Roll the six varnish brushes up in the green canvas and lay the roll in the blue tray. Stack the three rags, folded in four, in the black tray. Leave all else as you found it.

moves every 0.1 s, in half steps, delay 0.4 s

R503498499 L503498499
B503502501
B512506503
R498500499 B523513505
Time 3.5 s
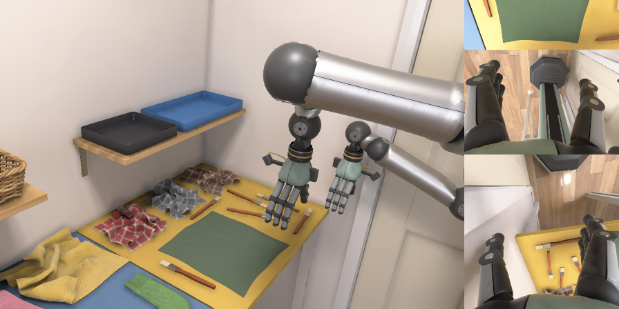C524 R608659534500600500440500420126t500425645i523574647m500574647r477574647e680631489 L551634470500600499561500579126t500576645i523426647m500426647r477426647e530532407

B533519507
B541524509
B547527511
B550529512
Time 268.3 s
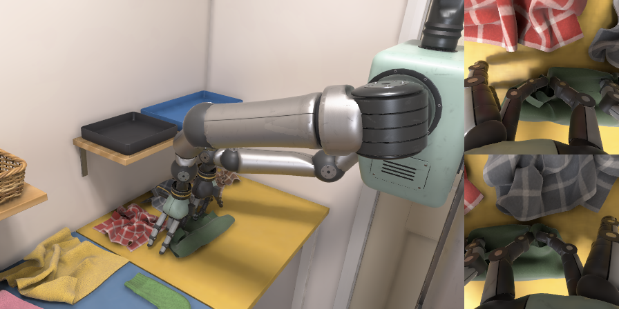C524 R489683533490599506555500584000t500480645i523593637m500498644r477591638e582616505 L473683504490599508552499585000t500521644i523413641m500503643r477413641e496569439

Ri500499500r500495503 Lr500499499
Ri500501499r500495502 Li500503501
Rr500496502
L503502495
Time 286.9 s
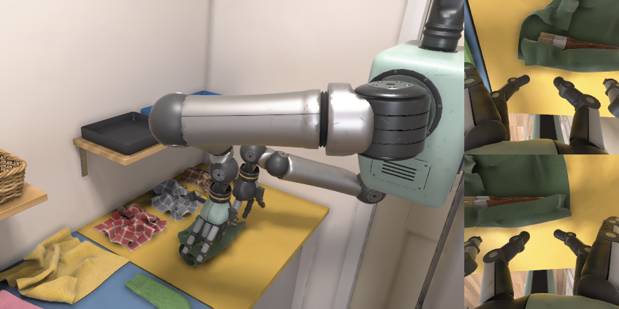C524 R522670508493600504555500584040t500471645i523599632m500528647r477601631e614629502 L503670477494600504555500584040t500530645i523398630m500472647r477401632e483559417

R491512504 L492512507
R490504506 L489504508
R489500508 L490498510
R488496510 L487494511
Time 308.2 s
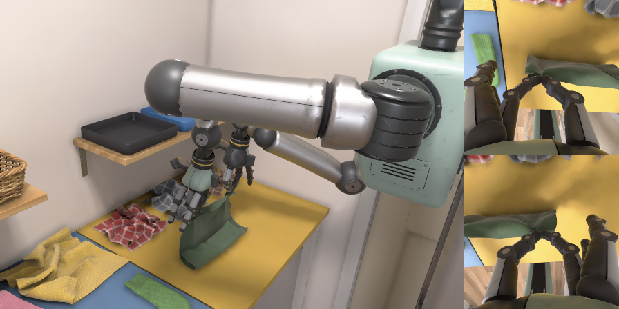C524 R515649518492600505555500584000t500490646i523578645m500506648r477578645e603626506 L491649483492600505554500584000t500508646i523423645m500493648r477413641e481545415

R530526477 L532526478
R528528481 L528528481
R525530482 L525530482
R523534483 L523534483
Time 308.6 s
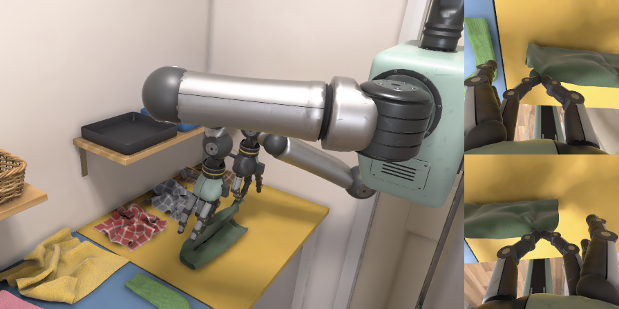C524 R522653513493600505555500584000t500490646i523578645m500506648r477578645e611628504 L498653477492600505554500584000t500508646i523423645m500493648r477413641e481548412

R522538484 L522536484
R518538487 L521538486
R515540490 L515540490
R514542491 L512542490
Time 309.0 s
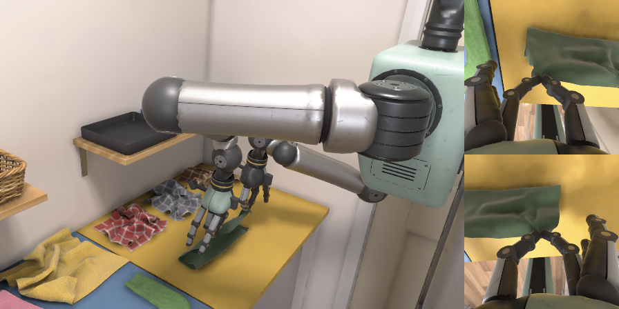C524 R528659508493600505555500584000t500490646i523578645m500506648r477578645e618630503 L503659473492600505554500584000t500508646i523423645m500493648r477413641e481553412

R510542494 L510542494
R506540497 L506540497
R504542497 L504540497
R500536500 L500536500
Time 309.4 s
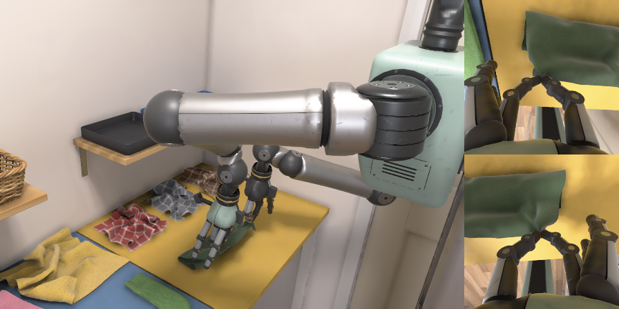C524 R531668506493600504555500584000t500490646i523578645m500506648r477578645e624631501 L507668470492600505555500584000t500508646i523423645m500493648r477413641e482559412

R499526502 L500526500
R500514500 L500514500
hold
R503500499
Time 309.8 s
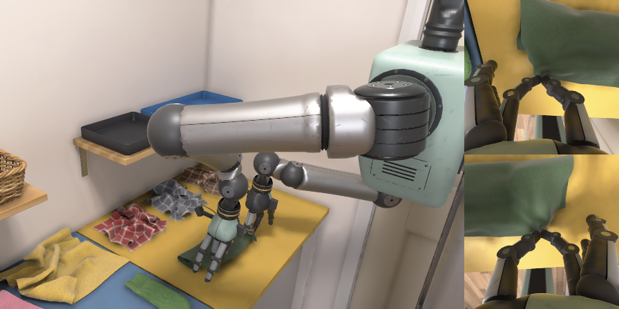C524 R532678505493600504555500584000t500490646i523578645m500506648r477578645e626631499 L508678469493600504555500584000t500508646i523423645m500493648r477413641e484565413

hold
hold
Rt500520489i500501499m500468480r500501499 Lt500478488i500498500m500532480r500498498
Rt500502497i500509495m500491493r500509495 Lt500498496i500490495m500510493r500496497
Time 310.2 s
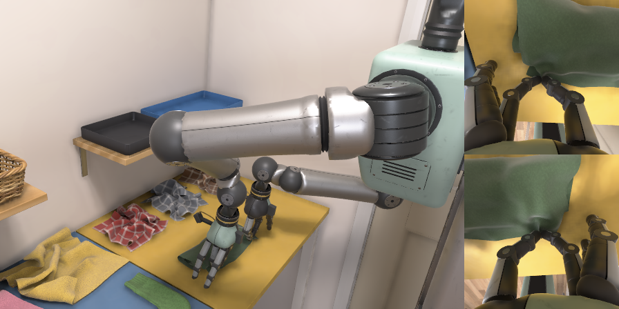C524 R532681505493600504555500584000t500490646i523578645m500506648r477578645e626631499 L507681470492600505555500584000t500508646i523423645m500493648r477413641e484566413

Rt500474501i500520488m500525500r500518490 Lt500527500i500486492m500476500r500489492
Rt500463500m500542499r500518489 Lt500537500i500483490m500460499r500489492
Rt500462500i500513491m500545500r500513491 Lt500539500i500484489m500456499
Ri500509493m500528498r500509492 Lt500527498i500488491m500472498
Rt500487498i500506495m500511498r500509492 Lt500514498m500489499r500494494
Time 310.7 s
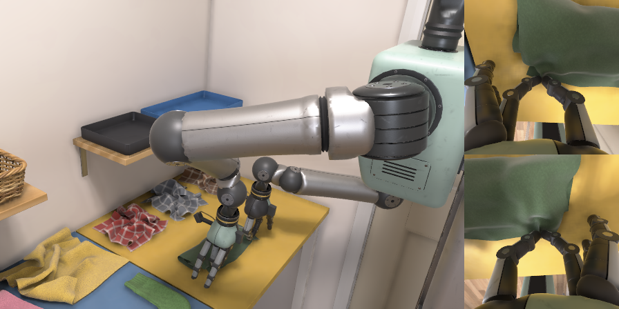C524 R532681505493600504555500584000t500489645i523582643m500506647r477582643e626631499 L507681470492600505555500584000t500509646i523418643m500493647r477413641e484566413

Rt500495499 Lm500498500r500494495
L503500499i500496496
Ri500502498r500504496 Li500497497
R503500499r500504496
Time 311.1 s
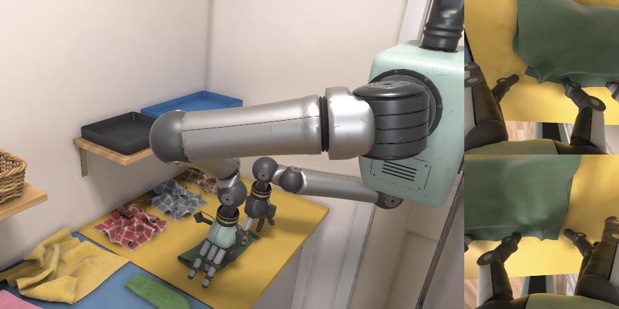C524 R532681505493600504555500584078t500452645i523602630m500548646r477597634e626631499 L507681470492600505555500584078t500548645i523401632m500452646r477402633e484566413

Li500496497
Rr500504496
R503496499 Li500497498
R504490500 L503500499
R504482500
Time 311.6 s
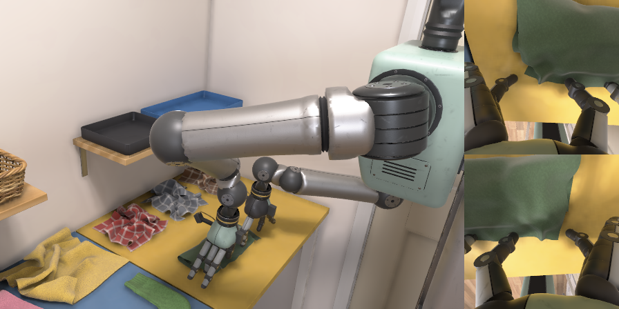C524 R532681505493600504555500584080t500451645i523601631m500548646r477600632e626631499 L507681470492600505555500584080t500549645i523400631m500452647r477397629e484566413

R504476500 Li500501501
R504472502500498500500
R503470504500492500500 L501496498
R501474507501484498500 L501492498
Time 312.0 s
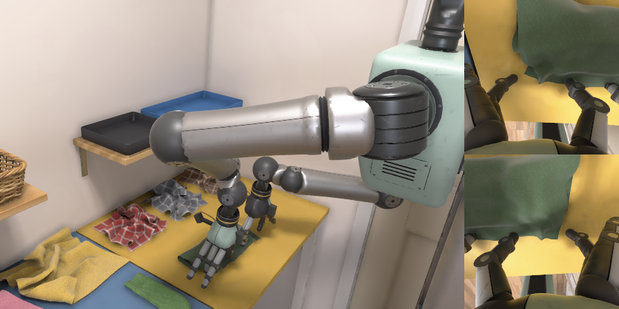C524 R532680505493600504555500584080t500451645i523601631m500548646r477600632e626631499 L508681470492600505555500584080t500549645i523396628m500452647r477397629e484566413

R501476512501476498500 L503488499
R499478515503470499500 L503486499
R498482517502468496500 L501484498
R498482517502468496500 L502482496
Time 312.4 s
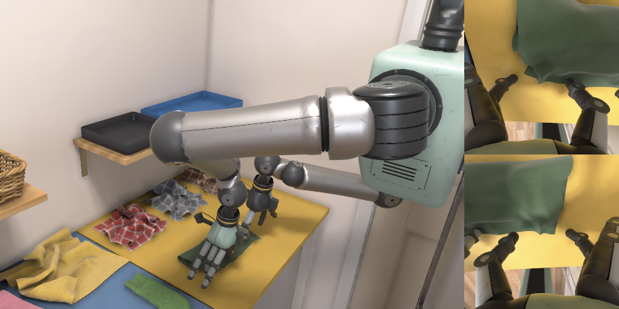C524 R533674506493600504551500586080t500451645i523601631m500548646r477600632e626631500 L508681469492600505555500584080t500549645i523398629m500452647r477397629e484566413

R498482517501466498500 L500480496e496480500
R498480517501466498500 L498478495e495480497
R498482517501466498500 L497476494
R498486517503466499500 L493474492
